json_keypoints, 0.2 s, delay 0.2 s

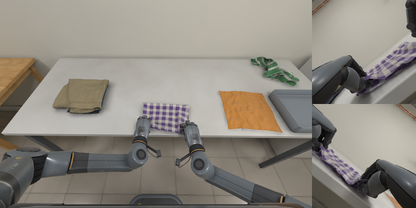R 466 -150 825, 68 4 -73, 73 5 68, 0, tips 17 41 122, 24 56 124, 6 55 123, -13 51 121. L 504 45 826, 68 -4 -73, -73 6 -68, 0, tips 15 -37 124, 24 -49 125, 6 -50 125, -13 -48 121. Base. Head 0 52. Camera 125 0 1464, 62 0 -78, 0 -100 0
{"right": {"points": [384.9, -155.2, 913.5, 458.9, -150.6, 818.6, 473.6, -149.6, 832.2], "thumb": [16.9, 40.5, 121.9], "index": [24.3, 56.3, 124.3], "middle": [5.6, 55.5, 123.5], "ring": [-13.0, 51.4, 121.0]}, "left": {"points": [421.9, 50.4, 913.5, 496.5, 46.0, 819.1, 511.1, 44.8, 832.8], "thumb": [15.0, -36.9, 124.1], "index": [23.7, -49.5, 124.6], "middle": [5.6, -50.1, 125.4], "ring": [-12.6, -47.7, 120.8]}, "base": [0.0, 0.0, 0.000], "head": [-0.001, 0.902]}

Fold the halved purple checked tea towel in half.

{"right": {"points": [385.2, -155.4, 911.7, 459.1, -150.8, 816.8, 473.8, -149.8, 830.4], "thumb": [18.3, 50.9, 118.0], "index": [23.4, 48.5, 121.1], "middle": [5.6, 52.8, 122.4], "ring": [-13.0, 51.3, 121.0]}, "left": {"points": [422.2, 50.4, 911.3, 496.8, 46.0, 816.9, 511.4, 44.8, 830.6], "thumb": [18.2, -56.7, 116.8], "index": [22.8, -38.0, 119.9], "middle": [5.6, -43.4, 121.5], "ring": [-13.1, -48.4, 120.8]}, "head": [-0.003, 0.902]}
